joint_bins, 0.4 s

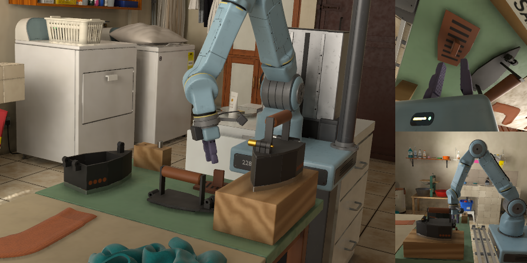R joints 1 31 -15 128 27 40 -15, 431 -44 88, -6 24 -97, 68 72 13, 30. Torso joints 520. Base. Camera 1660 542 467, -87 -45 -22, -47 88 6

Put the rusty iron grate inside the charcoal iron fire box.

106 129 105 136 156 130 185 106 128 128 128 128
